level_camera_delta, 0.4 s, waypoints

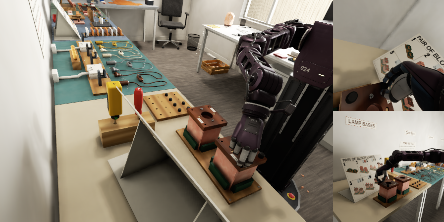R 240 379 349, 0 100 0, -41 0 -91, 14, tips 12 24 104, 21 50 105, 5 50 105, -9 36 47, -18 35 43. Base. Camera 519, 6 57 82, 99 -10 0

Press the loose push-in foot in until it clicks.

R500500500500500500514t500495500i500510500m500509500r500498506l501498506 B500500500
